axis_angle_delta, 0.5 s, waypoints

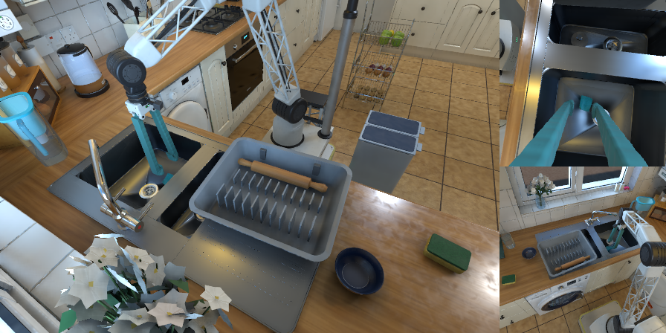R 754 -267 869, 1 0 -100, 100 0 1, 63. Camera 1211 438 1633, -57 -36 -74, -49 87 -5

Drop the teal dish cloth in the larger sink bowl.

position: -0.5 0.1 11.8; rotation: 0.33 0.94 -0.01 0.4; gripper: 7.0
